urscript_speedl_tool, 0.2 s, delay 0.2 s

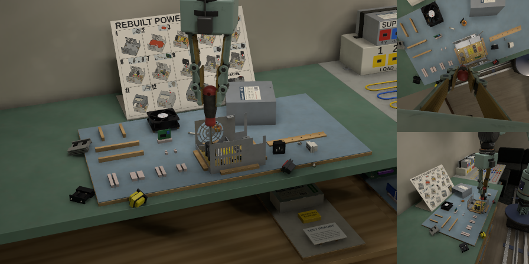R 8 599 1347, -2 100 0, 98 2 -21, 30. Base. Camera 816, -2 46 89, 100 3 0

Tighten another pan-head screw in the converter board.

speedl(in_tool([0.006, -0.007, 0.000, -0.01, -0.03, -1.52]), a=5)
rq_move(224)
set_base([0.000, 0.000, 0.00])
